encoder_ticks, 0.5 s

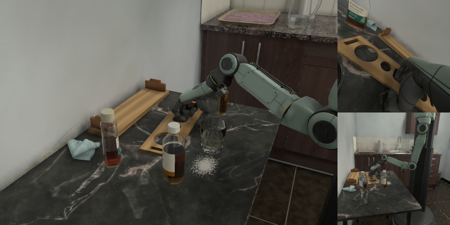R joints 79 4 103 19 -75 -30, 253 -477 2, 1 0 -100, 66 -75 1, 22, tips 22 28 129, 23 85 130, 8 53 90, -14 48 79. Torso joints 614. Base. Camera 744 317 548, -40 -79 -47, -89 45 0
2951,2095,3221,2265,1197,1706,22,22,28,129,23,85,130,8,53,90,-14,48,79,614,0,0,2048

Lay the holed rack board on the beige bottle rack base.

2951,2094,3212,2266,1207,1702,16,22,33,129,23,80,131,8,52,90,-14,48,79,614,0,0,2048
